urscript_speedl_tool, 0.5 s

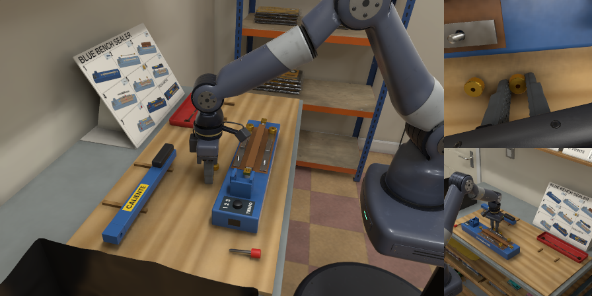R -22 517 673, 1 100 0, -4 0 -100, 22. Base. Camera 1408, 1 54 84, 100 -2 0

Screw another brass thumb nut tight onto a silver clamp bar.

speedl(in_tool([0.000, 0.001, -0.038, 0.00, -0.01, -0.19]), a=5)
rq_move(228)
set_base([0.000, 0.000, 0.000])
